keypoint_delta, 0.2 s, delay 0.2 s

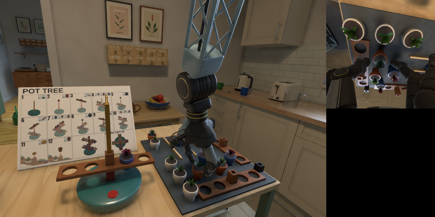R 138 334 473, 17 98 13, -47 -3 88, 55, tips 0 -41 176, 30 124 157, 0 38 178, -30 124 157. Camera 399, 2 29 96, 100 -5 0

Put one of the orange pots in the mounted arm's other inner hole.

R501512499492499513506500486t500509500i500500500m500492500r500500500
